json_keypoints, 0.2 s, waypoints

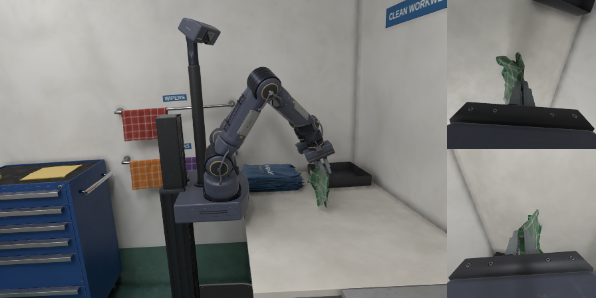R 506 -101 1023, 37 10 -92, -93 4 -37, 10. L 506 33 1023, 37 -5 -93, 93 3 37, 3. Base. Camera 119 -1312 1420, -3 97 -22, 100 2 -7
{"right": {"points": [461.3, -113.6, 1134.0, 520.3, -101.7, 1029.1, 492.1, -100.5, 1017.7]}, "left": {"points": [460.6, 39.1, 1134.5, 516.4, 33.0, 1027.8, 494.6, 32.4, 1019.0]}, "base": [0.0, 0.0, 0.000]}

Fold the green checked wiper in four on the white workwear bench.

{"right": {"points": [469.5, -115.5, 1157.4, 535.7, -103.4, 1057.3, 512.7, -102.1, 1045.5]}, "left": {"points": [470.8, 36.4, 1160.0, 534.4, 31.4, 1057.9, 516.6, 30.7, 1048.8]}, "base": [-0.2, 0.1, 0.000]}
